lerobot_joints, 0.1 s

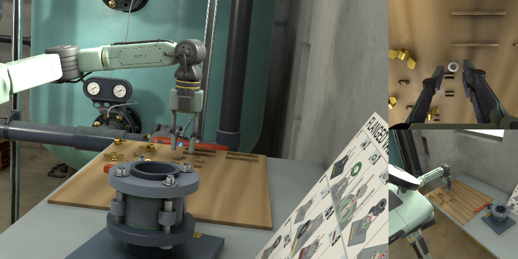R joints -79 97 80 92 -97 -99 77, 681 292 48, 0 0 -100, 100 -1 0, 35. Torso joints 583. Base. Camera 827 -1082 376, -9 98 -20, 99 10 8
{"j1.pos": -79.1, "j2.pos": 96.8, "j3.pos": 80.2, "j4.pos": 91.9, "j5.pos": -97.0, "j6.pos": -99.4, "j7.pos": 76.5, "grip.pos": 29, "t1.pos": 582.8, "forward.pos": 0.0, "left.pos": 0.0, "turn_left.pos": 0.0}

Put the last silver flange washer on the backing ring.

{"j1.pos": -79.1, "j2.pos": 95.6, "j3.pos": 81.1, "j4.pos": 92.6, "j5.pos": -95.8, "j6.pos": -98.5, "j7.pos": 76.2, "grip.pos": 29, "t1.pos": 582.8, "forward.pos": 0.0, "left.pos": 0.1, "turn_left.pos": 0.0}
